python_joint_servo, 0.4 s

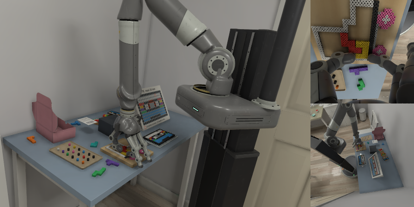R joints 27 47 -2 139 140 5 63, 325 -144 28, -2 3 -100, -58 81 4, 28, tips 0 -28 158, 30 111 168, 0 23 161, -30 110 167. Torso joints 856. Base. Camera 564 683 527, -37 -88 -29, -93 35 13
arm.servo_j([0.471, 0.813, -0.039, 2.422, 2.444, 0.086, 1.106])
arm.gripper.move(0.028)
arm.move_thumb(0.000, -0.028, 0.158)
arm.move_index(0.030, 0.111, 0.168)
arm.move_middle(0.000, 0.023, 0.161)
arm.move_ring(-0.030, 0.110, 0.167)
torso.move(0.856)
base.move(0.000, 0.000, 0.000)

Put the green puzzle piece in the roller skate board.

arm.servo_j([0.491, 0.764, 0.001, 2.433, 2.449, 0.031, 1.126])
arm.move_thumb(0.000, -0.027, 0.158)
arm.move_index(0.030, 0.114, 0.165)
arm.move_ring(-0.030, 0.113, 0.165)
